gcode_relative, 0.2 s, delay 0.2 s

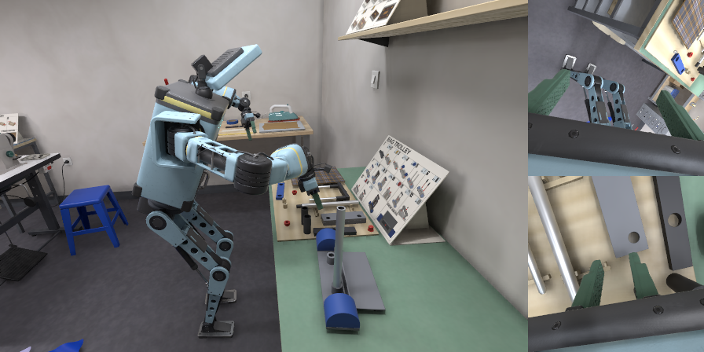R 539 -242 857, 35 -9 -93, -8 -99 6, 33. L 276 481 957, 20 -55 -81, 29 -76 58, 110. Base. Camera 333 -1171 1403, 0 91 -40, 100 -3 -7

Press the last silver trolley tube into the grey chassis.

T1 G91 G1 X3.1 Y25.8 Z-3.1 A1.4 B5.1 C1.6 S33.2
